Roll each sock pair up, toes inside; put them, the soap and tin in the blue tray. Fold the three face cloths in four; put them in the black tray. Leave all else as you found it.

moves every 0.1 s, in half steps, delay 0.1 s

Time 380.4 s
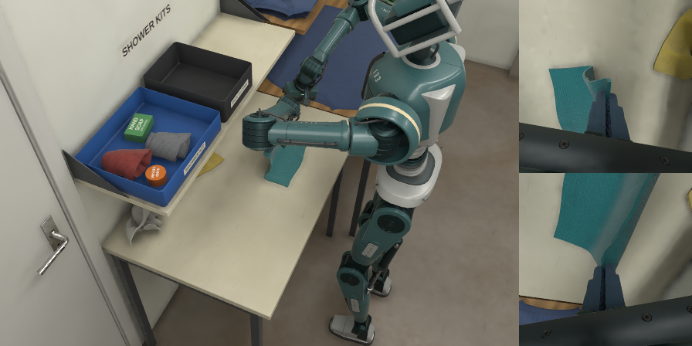C549 R530832614472595510407476472003e591756662 L509832567472595510426472561003e502744499

R475526512503500507500 L475528512503500507500e502514514
R482518509 L482520509
R489510505 L491508504
hold
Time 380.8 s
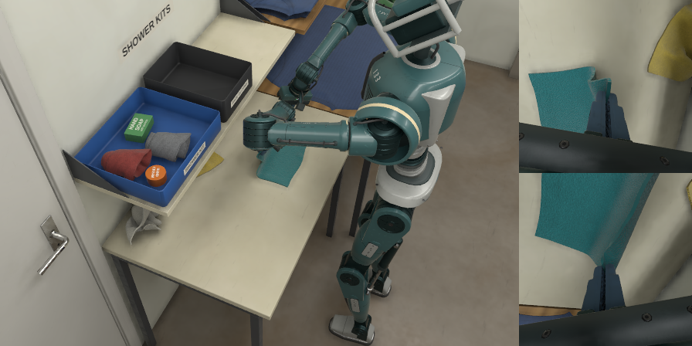C549 R524838616468594512408472472003e590759661 L503838570468594512428468561003e503747502

R500500500499500503500 L500500500
L500500500
R500500500500500500500
hold
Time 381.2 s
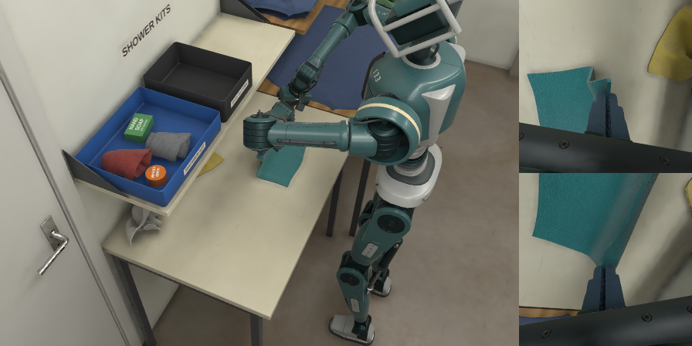C549 R524838616467594512409471472003e590760661 L503838570468594512428468561003e503748502

hold
hold
R506502499 L507502497503500501500
R513504496501500502500 L515504495
